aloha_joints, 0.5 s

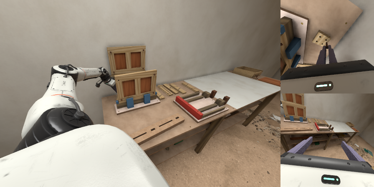R joints 13 58 50 121 -68 94 -22, 375 -334 422, 65 66 -38, 75 -64 18, 128. L joints 42 94 -67 49 -53 49 144, 349 818 81, 44 16 -88, -34 94 0, 11. Torso joints 408. Base. Head 57 33. Camera 119 75 548, 46 70 -55, 84 -55 0
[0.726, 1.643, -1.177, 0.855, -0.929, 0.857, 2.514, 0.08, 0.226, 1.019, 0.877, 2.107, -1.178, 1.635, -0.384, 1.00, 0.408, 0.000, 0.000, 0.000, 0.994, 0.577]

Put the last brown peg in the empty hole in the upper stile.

[0.542, 1.739, -0.604, 0.870, -1.206, 1.185, 2.646, 0.00, 0.225, 1.019, 0.878, 2.106, -1.178, 1.636, -0.384, 1.00, 0.409, 0.000, 0.000, 0.000, 0.994, 0.577]
